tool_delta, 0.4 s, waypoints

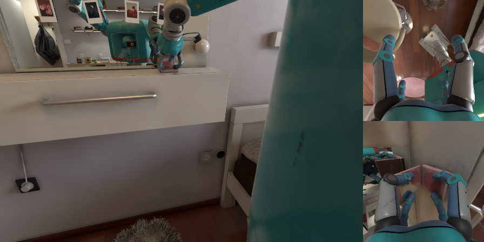R -51 56 673, -18 68 71, -56 52 -64, 52, tips 0 -33 123, 32 0 122, 0 32 122, -33 0 123. L -223 -131 75, 0 100 0, 51 0 86, 126, tips 0 73 123, 73 0 123, 0 -73 123, -73 0 123. Camera 264, 0 40 92, 100 0 0

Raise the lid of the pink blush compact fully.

R498498506488512500522t500492500i514500500m500516501r495500500 L500500500
